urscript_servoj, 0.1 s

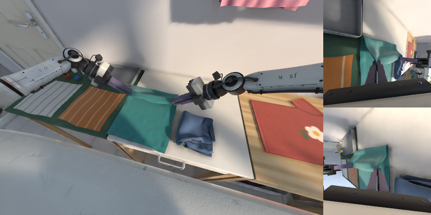R joints 107 25 -132 100 -30 15 37, 480 37 865, 12 70 -71, -20 -68 -71, 4. L joints 47 66 -51 85 -60 72 18, 485 282 867, 11 -72 -68, 19 -66 73, 4. Torso joints 324. Base. Head 14 54. Camera 140 18 1283, 57 14 -81, 25 -97 0
servoj([1.8702, 0.4330, -2.3049, 1.7402, -0.5287, 0.2604, 0.6482]) # right
rq_move(247) # right
servoj([0.8260, 1.1540, -0.8923, 1.4770, -1.0503, 1.2637, 0.3228]) # left
rq_move(246) # left
set_torso([0.324])
set_base([0.000, 0.000, 0.0000])
set_head([0.2484, 0.9483])

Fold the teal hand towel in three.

servoj([1.9150, 0.3740, -2.3654, 1.7789, -0.5554, 0.2342, 0.6599]) # right
rq_move(243) # right
servoj([0.7678, 1.1916, -0.8857, 1.5189, -1.0343, 1.2401, 0.2239]) # left
rq_move(243) # left
